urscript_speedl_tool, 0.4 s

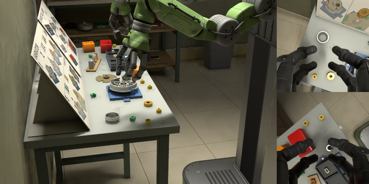R -91 478 1874, -1 96 29, 91 13 -40, 28, tips 18 -26 145, 18 18 144, -18 18 144, -18 -18 144. L -42 454 1167, -30 94 -17, -49 0 87, 29, tips 18 25 146, 18 -19 146, -18 -19 146, -18 19 146. Base. Camera 605, 0 40 91, 100 1 0

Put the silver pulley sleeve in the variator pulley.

speedl(in_tool([-0.023, 0.032, 0.033, 0.03, 0.09, -0.98]), a=5) # right
rq_move(186) # right
set_thumb([0.000, -0.005, 0.004]) # right
set_index([0.000, 0.019, 0.007]) # right
set_middle([0.000, 0.019, 0.007]) # right
set_ring([0.000, -0.019, 0.007]) # right
speedl(in_tool([0.000, -0.001, 0.000, 0.00, 0.00, 0.00]), a=5) # left
rq_move(194) # left
set_thumb([0.000, -0.006, 0.001]) # left
set_index([0.000, -0.012, 0.003]) # left
set_middle([0.000, -0.012, 0.003]) # left
set_ring([0.000, 0.012, 0.003]) # left
set_base([0.000, 0.000, 0.000])
